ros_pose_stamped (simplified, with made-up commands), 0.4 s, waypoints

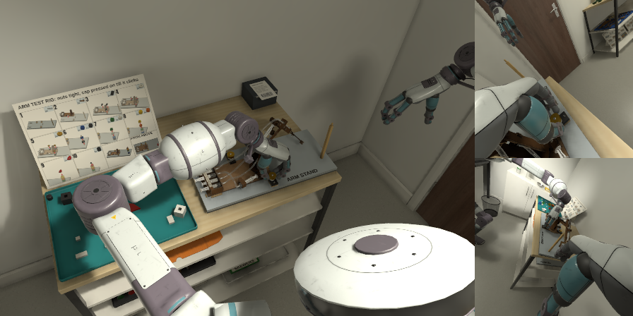R 805 -449 222, 0 1 -100, 9 100 1, 119, tips 21 -14 152, 30 130 154, 6 130 155. L 731 8 59, 0 -1 -100, -13 99 -1, 20, tips 28 -36 153, 34 -79 154, 8 -73 151. Base. Camera -36 240 1015, 66 -9 -75, -10 -99 4
right_pose: {position: {x: 0.8048, y: -0.4492, z: 0.2221}, orientation: {x: 0.044, y: 0.999, z: 0.003, w: 0.001}}
right_gripper: {position: 0.1190}
right_thumb: {thumb_x: 0.0213, thumb_y: -0.0136, thumb_z: 0.1519}
right_index: {index_x: 0.0299, index_y: 0.1296, index_z: 0.1536}
right_middle: {middle_x: 0.0058, middle_y: 0.1303, middle_z: 0.1545}
left_pose: {position: {x: 0.7308, y: 0.0084, z: 0.0594}, orientation: {x: 0.063, y: -0.998, z: 0.004, w: 0.002}}
left_gripper: {position: 0.0203}
left_thumb: {thumb_x: 0.0277, thumb_y: -0.0357, thumb_z: 0.1530}
left_index: {index_x: 0.0335, index_y: -0.0794, index_z: 0.1540}
left_middle: {middle_x: 0.0079, middle_y: -0.0734, middle_z: 0.1513}
base: {forward: 0.0000, left: 0.0000, turn_left: 0.000}

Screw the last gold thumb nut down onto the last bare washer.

right_pose: {position: {x: 0.8046, y: -0.4493, z: 0.2222}, orientation: {x: 0.044, y: 0.999, z: 0.003, w: 0.001}}
right_thumb: {thumb_x: 0.0212, thumb_y: -0.0135, thumb_z: 0.1519}
right_index: {index_x: 0.0300, index_y: 0.1295, index_z: 0.1536}
right_middle: {middle_x: 0.0057, middle_y: 0.1302, middle_z: 0.1545}
left_pose: {position: {x: 0.7298, y: 0.0068, z: 0.0594}, orientation: {x: 0.062, y: -0.998, z: 0.004, w: 0.002}}
left_gripper: {position: 0.0338}
left_thumb: {thumb_x: 0.0222, thumb_y: -0.0305, thumb_z: 0.1529}
left_index: {index_x: 0.0335, index_y: -0.0840, index_z: 0.1540}
left_middle: {middle_x: 0.0089, middle_y: -0.0858, middle_z: 0.1538}
